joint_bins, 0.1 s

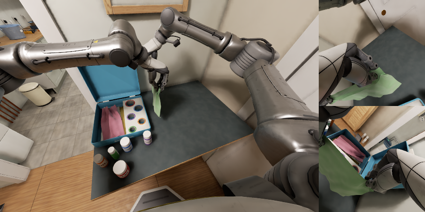R joints 84 49 -55 90 109 -71 -43, 694 -70 282, 22 3 -98, -14 99 0, 0, tips 17 42 134, 26 53 135, 7 51 136, -11 51 132. L joints 92 42 -67 118 91 -57 16, 523 -93 268, 2 0 -100, -14 99 0, 0, tips 18 -45 133, 30 -54 135, 7 -55 135, -11 -52 131. Torso joints 711. Base. Head -12 46. Camera 136 -17 560, 68 -14 -72, -20 -98 0

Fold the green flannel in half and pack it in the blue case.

128 128 128 128 128 128 129 0 128 128 128 128 128 128 128 128 128 128 128 128 127 129 128 129 128 128 128 0 128 128 128 128 128 128 128 128 128 128 128 128 128 128 128 128 128 128
